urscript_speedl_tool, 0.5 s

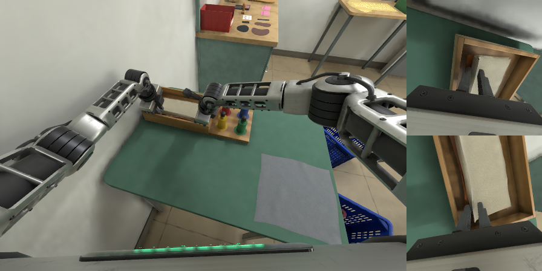R -18 493 452, -25 89 38, 26 -31 91, 17. L -197 497 504, 9 95 30, 26 -31 91, 17. Base. Head -2 54. Camera 541, 0 81 59, 100 0 0

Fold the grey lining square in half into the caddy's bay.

speedl(in_tool([0.018, 0.015, -0.060, 0.00, 0.00, 0.00]), a=5) # right
rq_move(204) # right
speedl(in_tool([-0.005, 0.015, -0.062, 0.00, 0.00, 0.00]), a=5) # left
rq_move(204) # left
set_base([0.000, 0.000, 0.000])
set_head([0.00, 0.00])
